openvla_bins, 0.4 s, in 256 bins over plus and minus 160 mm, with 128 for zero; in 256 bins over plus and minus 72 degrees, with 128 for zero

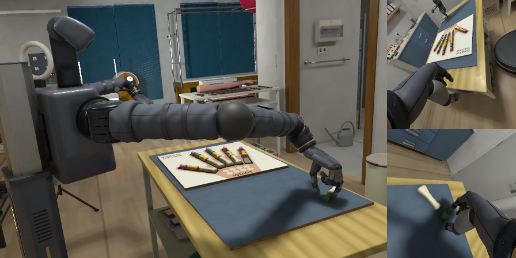R 397 186 928, -2 100 6, 86 4 -50, 19, tips 15 23 124, 15 70 126, 6 43 74, -9 40 66, -21 39 59. L -253 -47 1615, 8 97 23, -79 -8 61, 20, tips 15 -23 125, 15 -71 126, 7 -44 74, -10 -41 66, -21 -39 60. Base. Camera 463, -8 -97 -23

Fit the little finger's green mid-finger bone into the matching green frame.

129 138 130 128 128 128 18 128 131 128 128 124 128 128 128 128 128 128 128 128 128 128 128 128 128 128 128 128 52 128 128 128 128 128 128 128 128 128 128 128 128 128 128 128 128 128 128
